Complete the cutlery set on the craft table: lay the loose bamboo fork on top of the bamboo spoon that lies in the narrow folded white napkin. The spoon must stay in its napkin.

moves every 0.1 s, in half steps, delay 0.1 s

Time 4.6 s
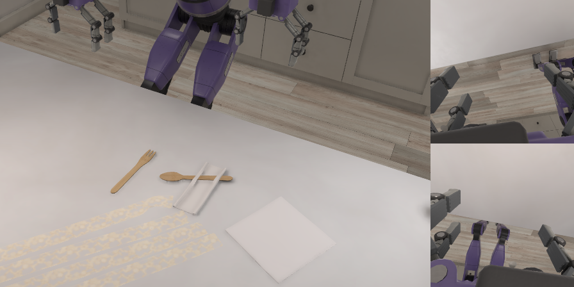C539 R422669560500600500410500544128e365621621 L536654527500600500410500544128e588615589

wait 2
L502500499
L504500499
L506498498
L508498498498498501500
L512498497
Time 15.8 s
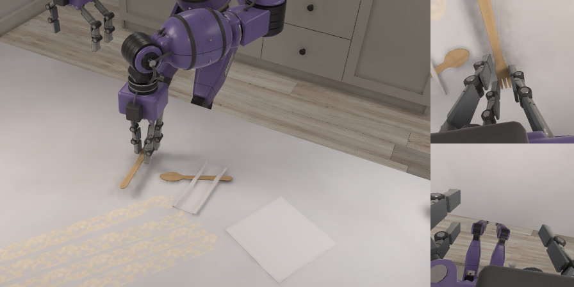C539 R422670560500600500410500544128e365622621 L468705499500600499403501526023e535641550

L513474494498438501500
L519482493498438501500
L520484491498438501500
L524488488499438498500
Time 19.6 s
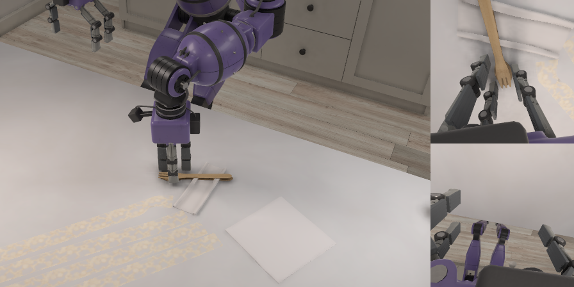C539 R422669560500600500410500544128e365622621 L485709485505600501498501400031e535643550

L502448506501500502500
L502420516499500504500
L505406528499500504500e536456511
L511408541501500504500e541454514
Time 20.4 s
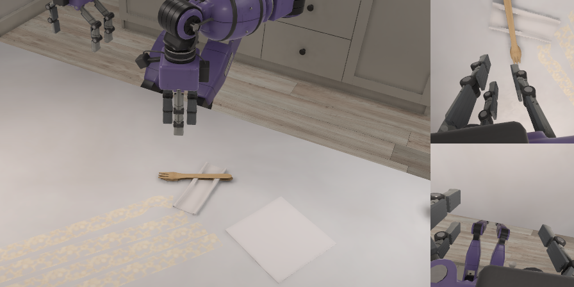C539 R422670560500600500410500544128e365622621 L487681495501600499498499400031e547630554

hold
L500502500
hold
hold
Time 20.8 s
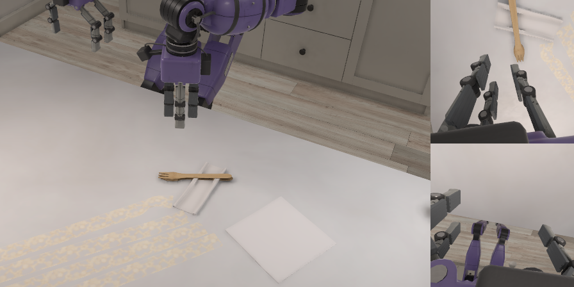C539 R422670560500600500410500544128e365622621 L488679497500600500498500400031e548629554

hold
hold
hold
hold
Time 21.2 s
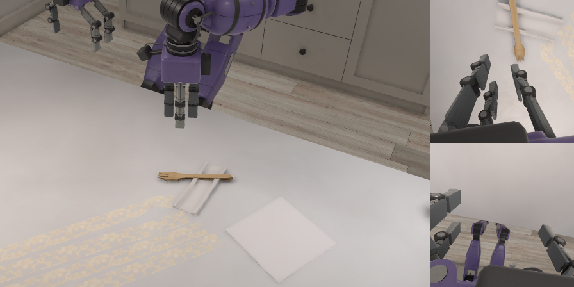C539 R422669560500600500410500544128e365622621 L488679497500600500498500400031e548629554

hold
hold
hold
hold
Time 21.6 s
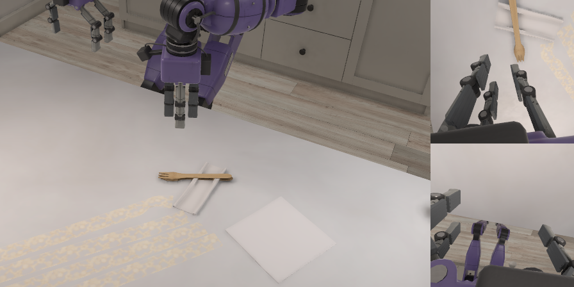C539 R422669560500600500410500544128e365622621 L488679497500600500498500400031e548629554

done
